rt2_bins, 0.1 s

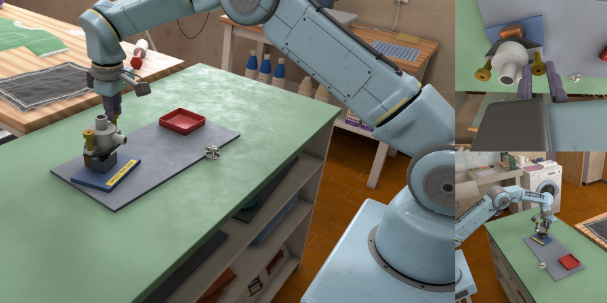R 723 55 139, 0 0 -100, 27 -96 0, 22. Base. Camera 72 658 586, 43 -74 -52, -84 -54 9

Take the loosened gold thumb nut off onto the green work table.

0 127 127 128 128 128 168 199 128 128 128
